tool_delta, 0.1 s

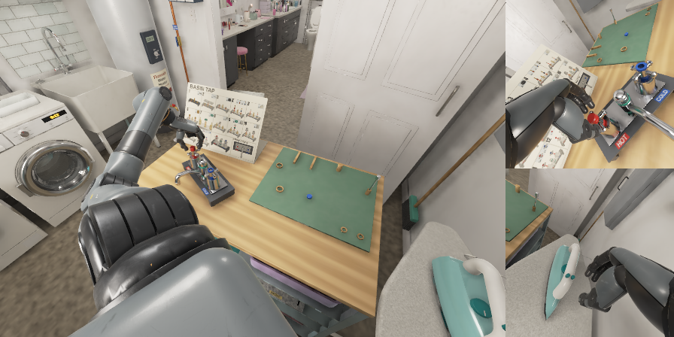R 525 437 9, 0 100 0, 69 0 73, 34, tips 17 21 123, 26 72 125, 6 72 125, -15 72 121. L -246 514 641, -2 100 -1, -92 -2 -39, 33, tips 17 -22 123, 26 -72 125, 6 -71 125, -13 -40 67. Base. Head 54 45. Camera 1546, 0 71 71, 100 0 0

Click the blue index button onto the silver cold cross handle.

R500500500500500500501t500500500i500500500m500500500r500500500 L500500493500500500499t500500500i500500500m500500500r500500500 B500500500 E501500
